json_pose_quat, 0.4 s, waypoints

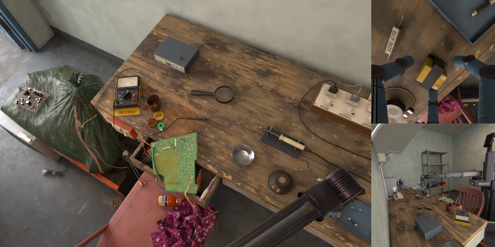R 1017 305 33, 8 3 -100, -61 -79 -7, 70, tips 0 -43 147, 37 22 147, -38 22 146. Camera 631 169 1059, 2 47 -88, 97 -22 -10
{"arm": {"position": [1.017, 0.305, 0.033], "rotation": [0.028, -0.945, 0.324, -0.035], "gripper": 0.070, "thumb": [0.000, -0.043, 0.147], "index": [0.037, 0.022, 0.147], "middle": [-0.038, 0.022, 0.146]}}

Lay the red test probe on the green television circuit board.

{"arm": {"position": [1.014, 0.306, 0.034], "rotation": [0.028, -0.944, 0.328, -0.036], "gripper": 0.061, "thumb": [0.000, -0.038, 0.147], "index": [0.033, 0.019, 0.147], "middle": [-0.034, 0.020, 0.146]}}
